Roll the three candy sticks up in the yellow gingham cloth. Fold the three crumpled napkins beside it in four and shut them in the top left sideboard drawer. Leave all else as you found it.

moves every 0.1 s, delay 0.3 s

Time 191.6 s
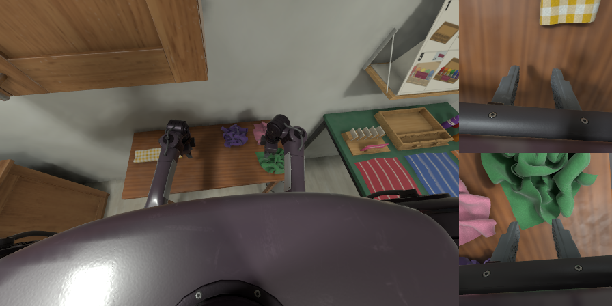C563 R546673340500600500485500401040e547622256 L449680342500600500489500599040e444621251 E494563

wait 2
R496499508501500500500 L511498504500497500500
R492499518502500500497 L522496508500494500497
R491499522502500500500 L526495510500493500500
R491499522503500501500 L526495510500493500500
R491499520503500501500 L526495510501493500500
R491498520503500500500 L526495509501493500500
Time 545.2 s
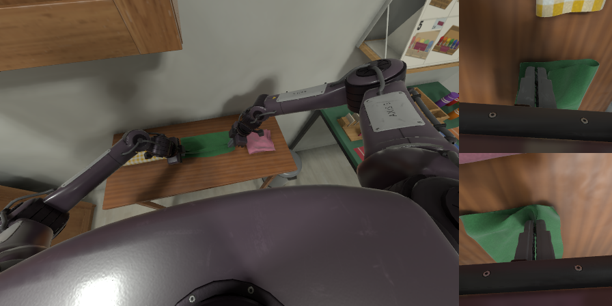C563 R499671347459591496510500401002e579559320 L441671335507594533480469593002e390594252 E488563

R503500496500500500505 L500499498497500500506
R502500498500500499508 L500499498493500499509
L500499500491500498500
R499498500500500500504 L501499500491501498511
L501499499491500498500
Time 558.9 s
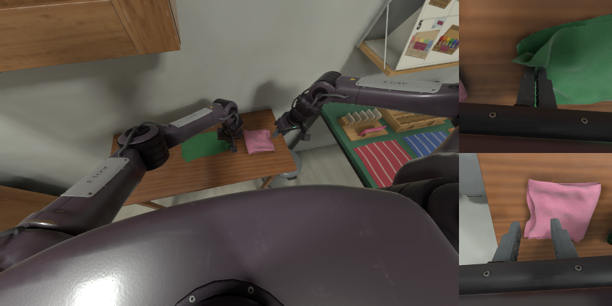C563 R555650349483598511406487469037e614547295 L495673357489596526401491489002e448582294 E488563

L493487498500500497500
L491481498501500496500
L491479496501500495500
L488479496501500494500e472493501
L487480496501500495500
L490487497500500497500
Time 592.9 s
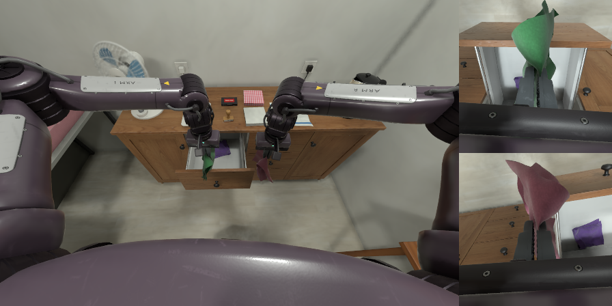C554 R537630338501600507400500505003e594538297 L477630341501600507400501505003e411538305 E503554

hold
hold
hold
hold
hold
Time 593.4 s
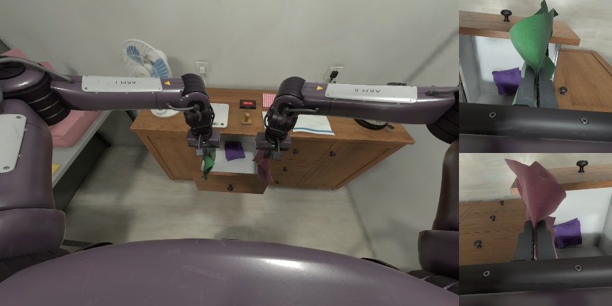C554 R537630338501600507400500505003e597538295 L477630341501600507400501505003e414538306 E503554

hold
hold
hold
hold
hold
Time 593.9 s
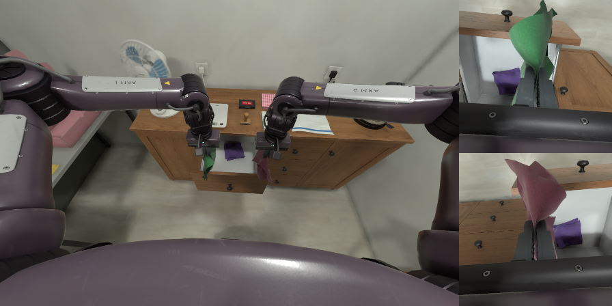C554 R536630338500600507400500505003e596538296 L477630341501600507400501505003e413538306 E503554

hold
hold
hold
hold
hold
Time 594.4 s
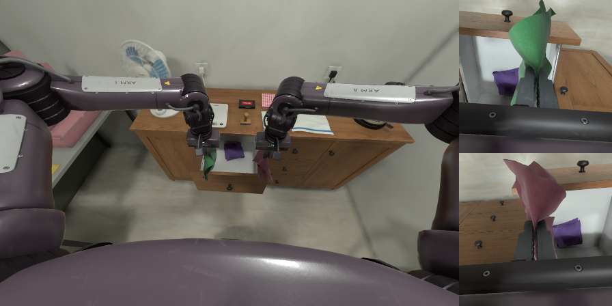C554 R536630338500600507400500505003e596538296 L476630341501600507400500505003e413538306 E503554

hold
hold
hold
hold
hold
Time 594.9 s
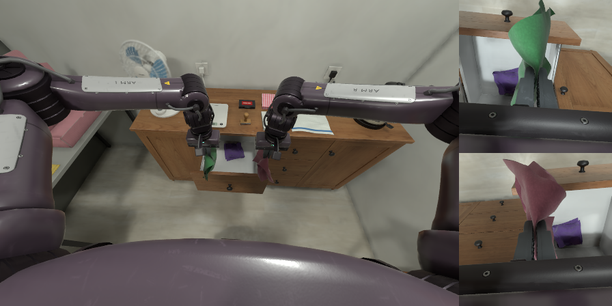C554 R536630338500600507400500505003e595538296 L476630341501600507400500505003e413538306 E503554

hold
hold
hold
hold
hold
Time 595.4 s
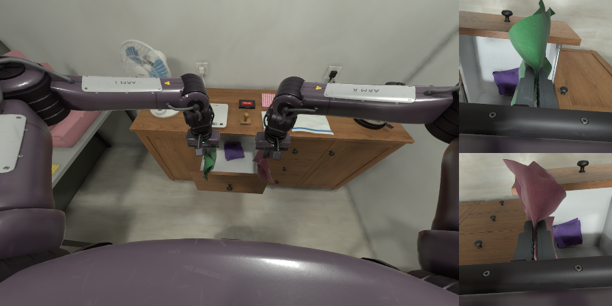C554 R536630338500600507400500505003e595538296 L476630341501600507400500505003e413538306 E503554

hold
B503500500
B510502500
B520503500
B528504500
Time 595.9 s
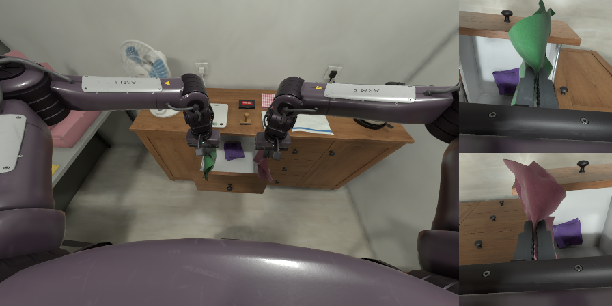C554 R536630339500600507400500505003e596538297 L476630341501600507400500505003e413538307 E503554

B535505500
B540507500
B541507500
B539506500
B536505499
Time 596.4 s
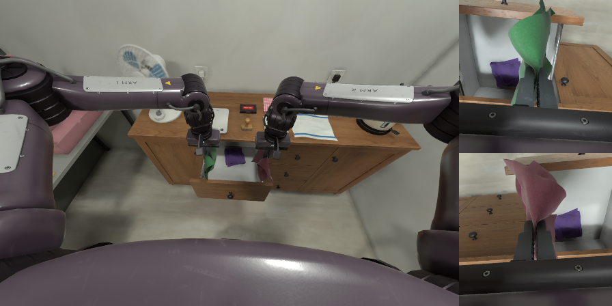C554 R536630339500600507400500505003e595538297 L476630342501600506400500505003e413538307 E503554

B530505499
B522504500
B513502500
hold
hold
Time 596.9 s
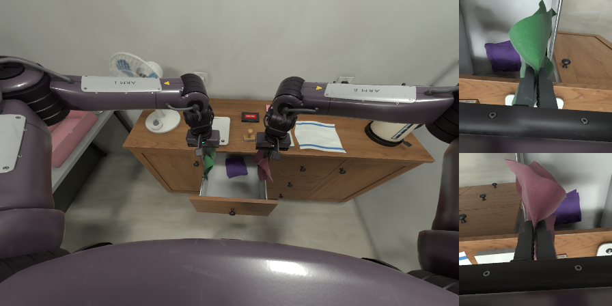C555 R536630338500600507400500505003e596538295 L476630341501600506400500505003e412538305 E503554

hold
hold
hold
hold
hold
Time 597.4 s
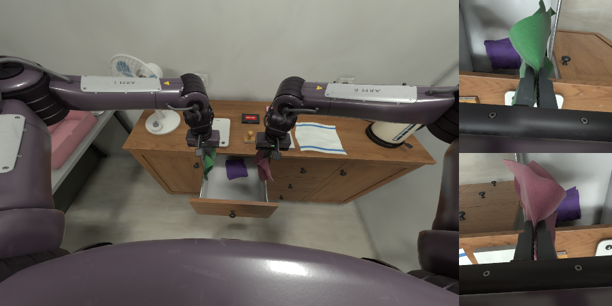C554 R536630339500600508400500505003e595538297 L476630342501600507400500505003e413538307 E503554

hold
hold
hold
hold
R500501499 L500501499
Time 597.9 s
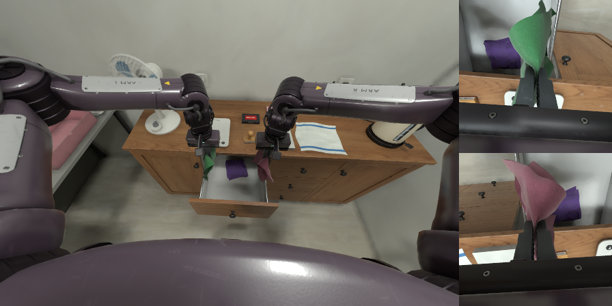C554 R536630338500600507400500505003e596538296 L476630341501600507400500505003e413538306 E503554

R500505499e498506501 L500505499e502506501
R500511499e498513501 L500511499e502513501
R500518499e498520501 L500518499e502520501
R500524499e498524502 L500524499e502524501
R500526499e498526502 L499526499e502526501
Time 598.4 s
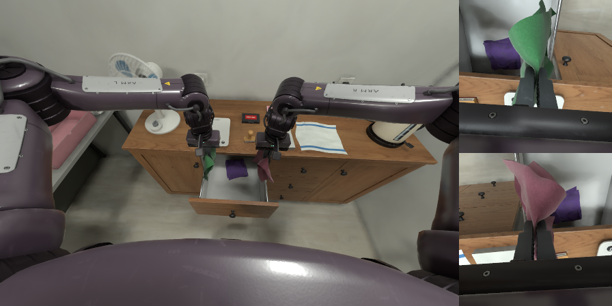C554 R536630338500600507400500505003e595537296 L477630341501600507400500505003e413537307 E503554

R499525499e498525502 L499525499e501525501
R499521499e498522501 L500521499e501523501
R500519499e499522501 L500520498e502522501
R500518499e499521501 L500519498e502521501
R500519499e498520501 L500519499e502520501
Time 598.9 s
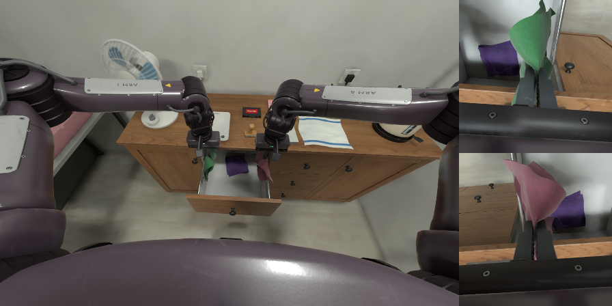C554 R536632338500600507400500505003e595538296 L476632341501600507400500505003e413538307 E503554

R500519499e498520501 L500518499e502520501
R500515499e499519500 L500514499e501519500
R500507499e499513500 L500508499e500513500
hold
hold
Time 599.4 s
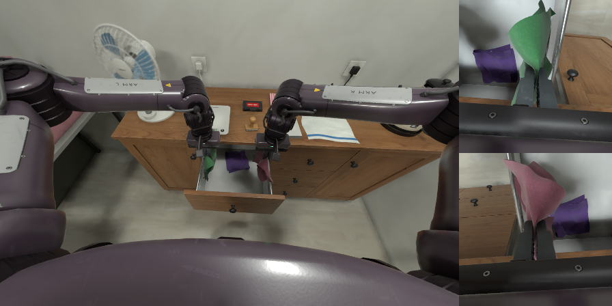C554 R536631338500600507400500505003e595538296 L477631341501600507400501505003e413538307 E503554

hold
hold
hold
hold
hold
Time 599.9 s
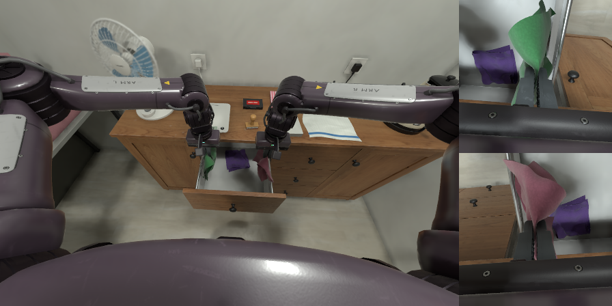C554 R536630338500600507400500505003e595538296 L477630341501600507400501505003e413538306 E503554

R500493498 L499511499499500498500
R501486498e499488498 L498524499497500497500
R501483499e498482497 L498529499496500496500
R502485499e497486498 L500527499497500495500
R503488499 L501527499499499495500
R504491498 L502528499500500495500
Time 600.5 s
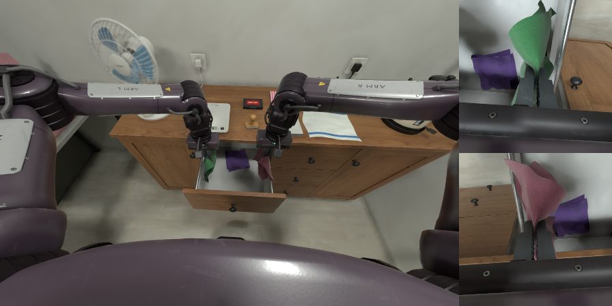C554 R537626338500600508400500505003e596535296 L476637341504600503400503505003e412541307 E503554

R505493498 L503528499500500494500
R506495498 L504527499500500494500
R508496498 L507525499500500494500e501516500
R510496498e503493496 L510524499500500493500e502514502
R512496497e503489494 L514522498500500493500
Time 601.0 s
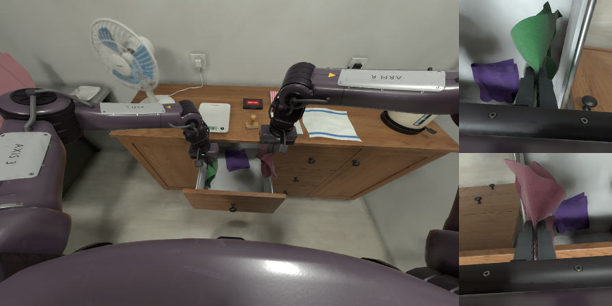C554 R539621338500600507400500505003e598531293 L478654341515599501401515505003e410553306 E503554

R513496497e504493494 L517521498500500493500
R515498497e508498493 L521521498500500492500
R517498497 L523520498500500492500
R518499497 L527519498500500492500
R518499497 L527517498500500492500
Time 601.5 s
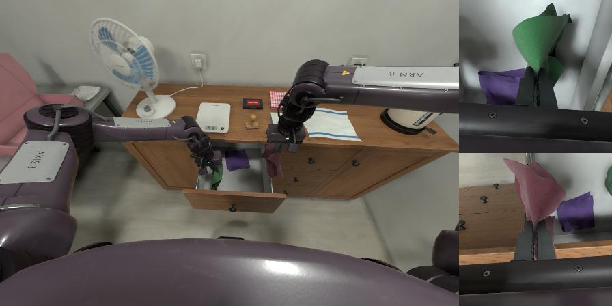C554 R545619337500600507400500505003e600527290 L485666341526596500404526505003e411559306 E503554

R511499497 L517509498500500495497
L505502498
L500499499
L498499499500500500505
L499499499500500500505
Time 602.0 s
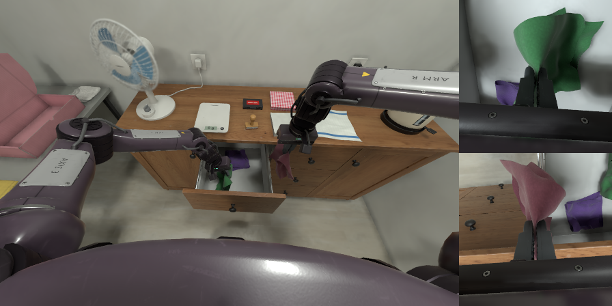C554 R553619336500600507400500505003e606528285 L496674341537593500407537505003e416569307 E503554

hold
R500499499
hold
hold
hold
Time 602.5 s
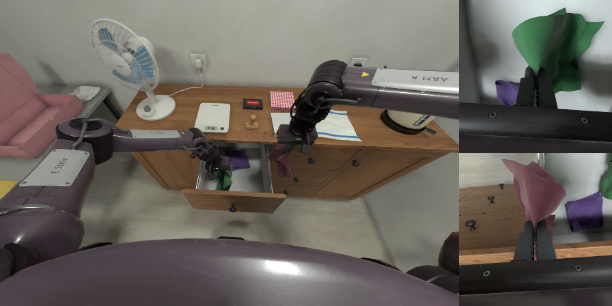C554 R553619336500600507400500505003e606528285 L496674340537593500407537505003e416569307 E503554

hold
L500499500
hold
L500499500
hold
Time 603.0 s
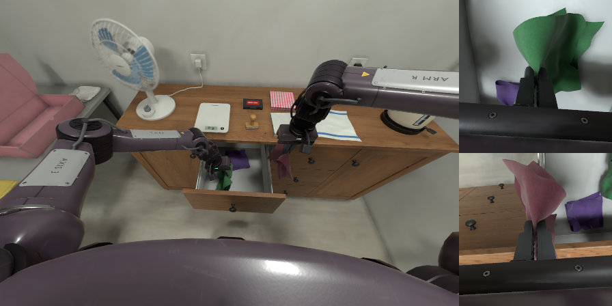C554 R553619336500600507400500505003e606528285 L496674341537593500407537505003e416569307 E503554

hold
hold
L513508496499500496500
L526516494498500492500
L529518494497500491500
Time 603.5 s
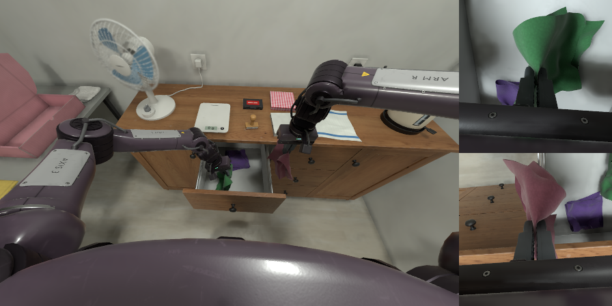C554 R553619336500600507400500505003e606528285 L496674341537593500407537505003e416569307 E503554

L527516496498500491500e518518499
L526516497499499492500e519517499
L524516498500499493500
L522515498500500493500
L520512499500500493500
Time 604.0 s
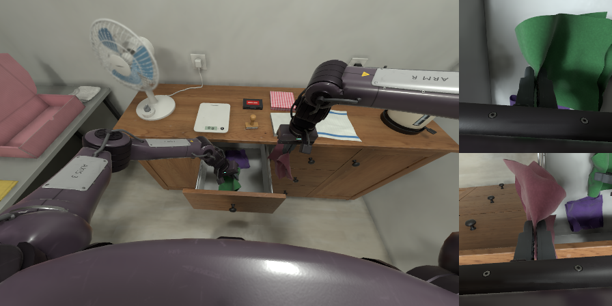C554 R553619336500600507400500505003e606528285 L511684339551586496414551503003e425579306 E503554

L518510499500500494500
L516508499501500496500
L515506499501499497500
L514505499501499497500
L512504499501500497500
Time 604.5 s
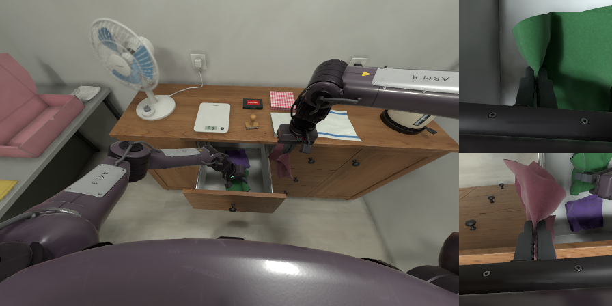C554 R553619336500600507400500505003e606528285 L521690339560580496420560503003e432586304 E503554

L509502499501500497500
L506500499
L501499500500500499500
hold
hold
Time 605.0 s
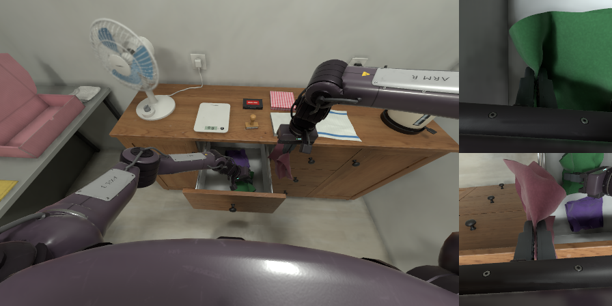C554 R553619336500600507400500505003e606528285 L528693338564577497423564504003e437591302 E503554

hold
L499499499500500500510
L500497499500500500506
L501496499500500500515
L501496499
L501496499
L501497499
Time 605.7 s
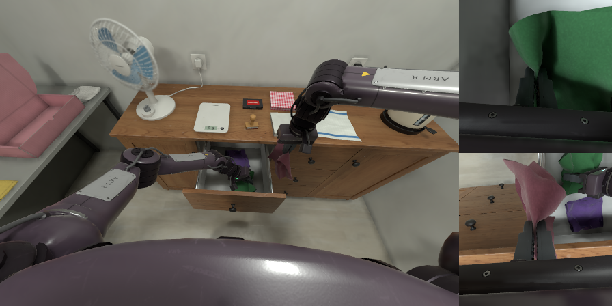C554 R553619336500600507400500505003e606528285 L528692339564577497423564503003e438591302 E503554

L501498499
L502498499
L502498499
L503498499
L504498499
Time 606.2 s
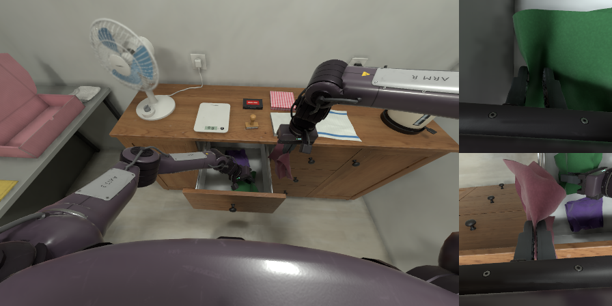C554 R553619336500600507400500505003e606528285 L529691339564577497423564503018e438590303 E503554

L506498499
L508498499
L510498498e511498501
L510497498
L506497499
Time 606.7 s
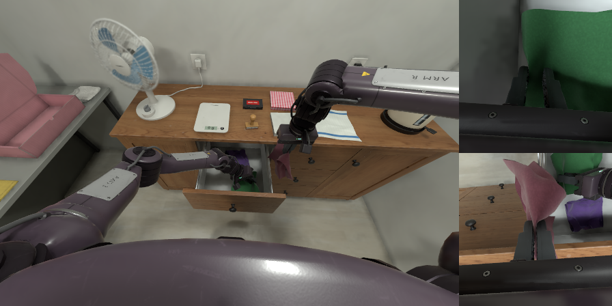C554 R553619336500600507400500505003e606528285 L532691339564577497423564503018e440590303 E503554

hold
hold
hold
hold
hold
hold
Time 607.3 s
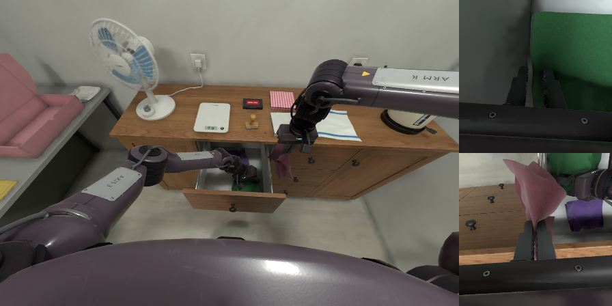C554 R553619336500600507400500505003e606528285 L536690338564577497423564503018e443590303 E503554

L498489499
L495477499
R499499499 L489471500500500501500
L483469500500500503500
L476466501500500504500e474475508
L470465501500500504500e470472506
L467466501500500504500e470474503
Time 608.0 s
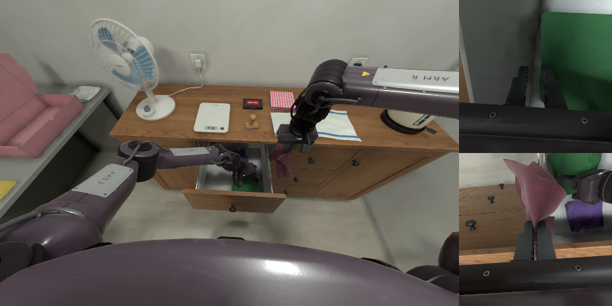C554 R553619336500600507400500505003e606528285 L532681338563578497422563503018e433583306 E503554

L467466501500501504500e472476500
L469467500500501504500e475476499
L471468499500500504500e478477498
L473470498499500504500e481478497
L473470497499501504500
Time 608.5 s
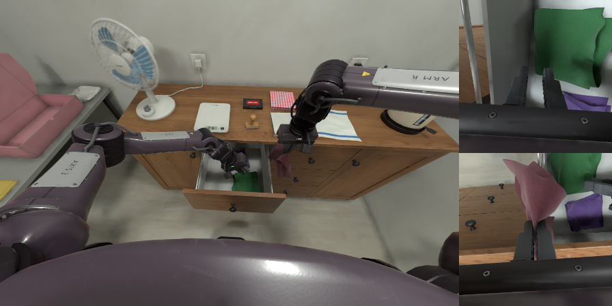C554 R553619336500600507400500505003e606528285 L518664339557582498418557504018e420572307 E503554

L473470496499501505500
L472471496499500505500
L471474496500500505500
L468476494499500505500
L466477492498500505500e482481490
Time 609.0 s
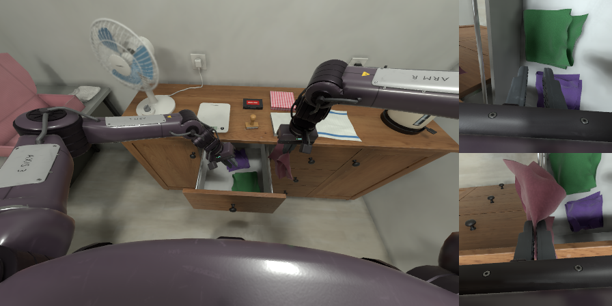C554 R553619336500600507400500505003e606528285 L501645338550587497413550503018e405557303 E503554

L464479490498501506500
L460481486498501507500
L458483482498501507500
L456484479498501507500
L458486479498500507500
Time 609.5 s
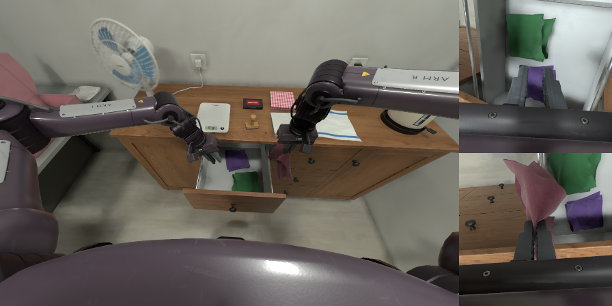C554 R553619336500600507400500505003e606528285 L482633334541591495409541503018e393548295 E503554

L473492486498500505500
hold
hold
hold
hold
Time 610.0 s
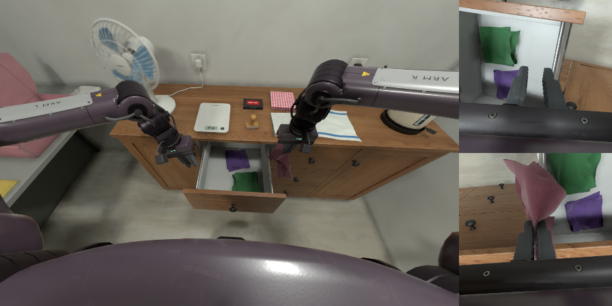C554 R553619336500600507400500505003e607528285 L464626326531595492405531502018e385545286 E503554

hold
hold
hold
hold
hold
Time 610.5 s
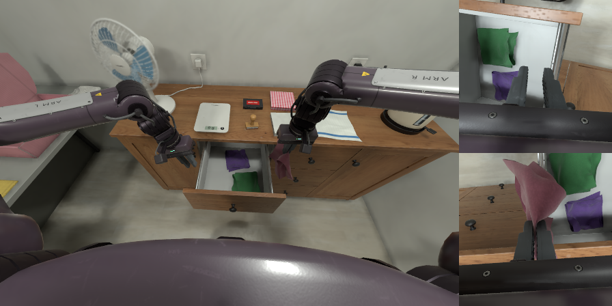C554 R553619336500600507400500505003e606528285 L464626326530595492405531502018e385545286 E503554

hold
hold
hold
hold
hold
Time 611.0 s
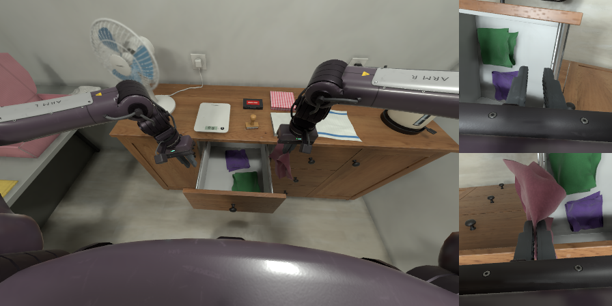C554 R553619336500600507400500505003e606528285 L464626326530595492405531502018e385545286 E503554

hold
hold
hold
hold
hold
